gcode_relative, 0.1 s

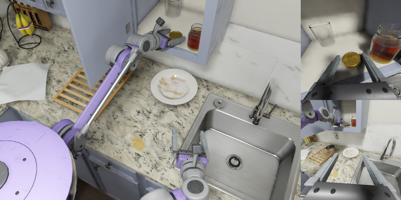R 353 -190 1348, 85 42 -31, 40 -91 -15, 80. L 759 49 1368, 90 -21 -39, -23 -97 0, 70. Camera -91 -309 2120, 52 30 -80, 48 -88 -2

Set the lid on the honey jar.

T2 G91 G1 X0.0 Y-0.1 Z0.0 A0.0 B0.0 C0.2 S70.0
